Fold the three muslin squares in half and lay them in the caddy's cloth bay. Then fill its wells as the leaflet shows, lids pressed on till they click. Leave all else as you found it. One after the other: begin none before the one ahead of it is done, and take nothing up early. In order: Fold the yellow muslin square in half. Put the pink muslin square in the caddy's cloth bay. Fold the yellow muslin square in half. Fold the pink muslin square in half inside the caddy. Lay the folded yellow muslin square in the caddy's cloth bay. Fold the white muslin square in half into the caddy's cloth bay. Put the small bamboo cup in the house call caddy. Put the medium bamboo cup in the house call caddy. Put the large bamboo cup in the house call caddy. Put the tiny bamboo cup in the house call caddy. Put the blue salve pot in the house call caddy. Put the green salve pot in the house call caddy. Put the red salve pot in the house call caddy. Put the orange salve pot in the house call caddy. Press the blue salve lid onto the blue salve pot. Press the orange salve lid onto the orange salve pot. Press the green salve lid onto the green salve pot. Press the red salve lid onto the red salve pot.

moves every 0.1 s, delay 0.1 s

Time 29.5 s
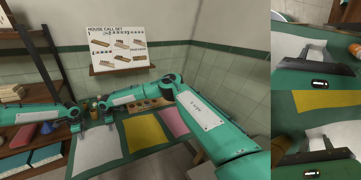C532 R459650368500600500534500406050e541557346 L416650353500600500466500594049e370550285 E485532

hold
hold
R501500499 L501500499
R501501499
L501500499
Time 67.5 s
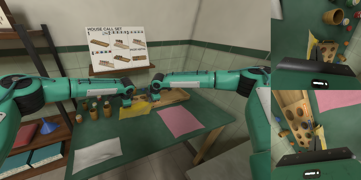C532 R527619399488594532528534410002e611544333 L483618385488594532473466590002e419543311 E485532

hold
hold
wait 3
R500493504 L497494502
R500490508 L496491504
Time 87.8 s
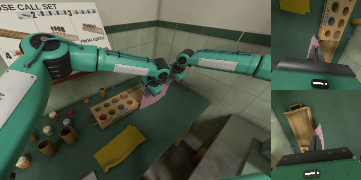C540 R555606392481595524559530425002e630541313 L516606363480595524441469574007e443529319 E492540

hold
hold
hold
hold
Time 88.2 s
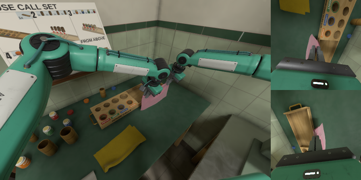C540 R555606392481595524559530425002e630541313 L516606363481595524441469574007e443529319 E492540

hold
hold
hold
hold
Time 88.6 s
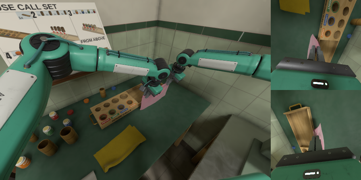C540 R555606392481595524559530425002e630541313 L516606363481595524441469574007e443529319 E492540

hold
hold
hold
hold
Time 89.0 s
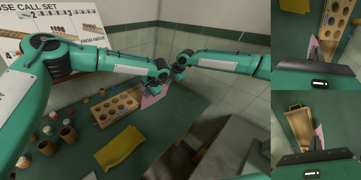C540 R555606392481595524559530425002e630541313 L516606363481595524441469574007e443529319 E492540

hold
hold
R497496506502500501500 L497497505501500500500
R495493513503500502500 L495494512502500501500
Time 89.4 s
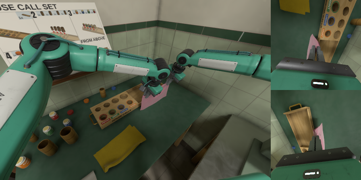C540 R555606392481595524559530425002e630541313 L516606363481595524441469574007e443529319 E492540

R493492517503500502500 L494492515503500502500
R493491517503500502500 L495492515503500502500
R493491517503500502500 L495492515503500502500
R494492517503500502500e489498509 L494492515503500502500
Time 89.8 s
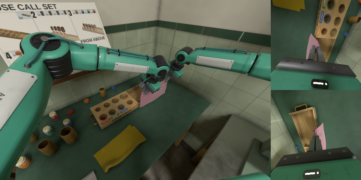C540 R553604399479594528558535427002e628541315 L515604369479594527442465573007e444529319 E492540

R493492517503500502500 L494491515503500502500
R493491516503500502500 L494491515503500502500
R494491516503500502500 L494492515503500502500
R494492517503500502500 L495493515503500502500e508499499
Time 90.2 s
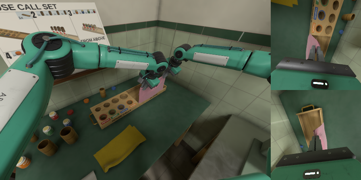C540 R550601406476592531557539428002e624540318 L513601376476592531442461572007e445528319 E492540

R492495517503500502500 L493495516502500502500
R491497517 L492497517502500502500
R491498517502500501500 L490499518
R491499517502500501500 L490500518502500501500
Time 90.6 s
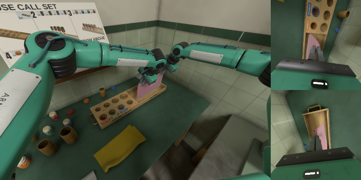C540 R547599414473590534556543430002e620541322 L510599384473590534444457570007e447528318 E492540

R491499517502500501500e483502512 L490499517502500501500
R491498518502500501500 L491499517502500502500
R491498517503500501500 L490498517502500502500
R492499517 L491499517502500501500
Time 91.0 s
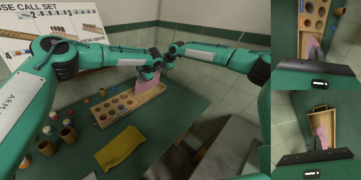C540 R544599422471589536556546431002e614542326 L506599392471589535444454569007e448531319 E492540

R492499517502501501500 L491499517502500501500
R491498517502501502500 L491499517502500501500
R491499517502500502500 L490499517502500501500e508507501
R491498517502500501500 L491499518502500501500
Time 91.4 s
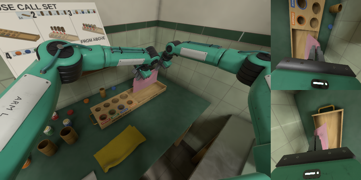C540 R541599429470587538554549431002e608544330 L503599399469588537445452568007e449534320 E492540

R491498517502500501500 L491498518502500501500
R491499517502500501500e478505510 L490499517502500501500
R491499517503500501500 L490499517502500502500
R491498516 L491499516
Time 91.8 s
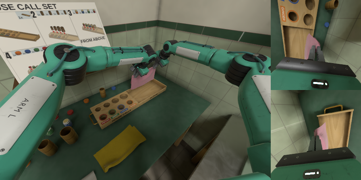C540 R537599437468586540553551433002e601546333 L499599407468586539446449567007e451536320 E492540

R492501512 L492501512502501501500
R493503508 L492504509
R493504506 L492504507
R493504506 L492504506
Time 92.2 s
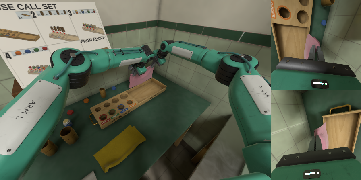C540 R534600443467585541553552434002e594549336 L496600413467585541447447566007e453540321 E492540

R493505506 L493505506
R494505506 L493505505
R495506504 L495506503
R497506501 L496506501
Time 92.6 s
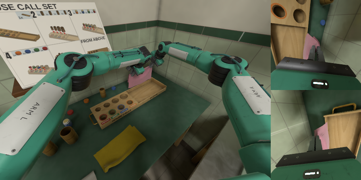C540 R531602446467585541553553434002e588551338 L493603417467585541447447566007e454543321 E492540

R498506500 L498507500
R499506500 L498506499
R498506500 L498507499
R498506499 L498506500
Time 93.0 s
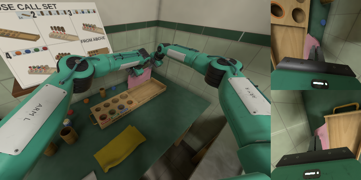C540 R530606447467585541553553434002e587553339 L492606418467585541447447566007e454545322 E492540

hold
L499500498
R500498499
hold
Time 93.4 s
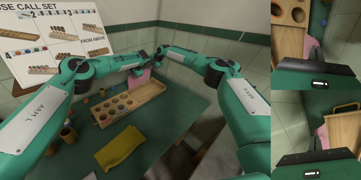C540 R530608447467585541553553434002e586554339 L492608418467585541447447566007e454546322 E492540

hold
hold
hold
hold
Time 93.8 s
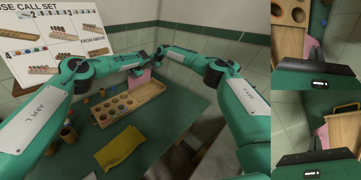C540 R530608448467585541553553434002e586554339 L492608418467585542447447566007e454546322 E492540

hold
hold
hold
hold
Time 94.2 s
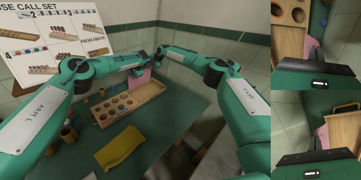C540 R530608448467585541553553434002e586554339 L492608418467585542447447566007e454546322 E492540

R501499495 L501499496
R503499492 L503499493
R505499491e507498498 L504499491e504498499
R504499492e505499498 L504499491
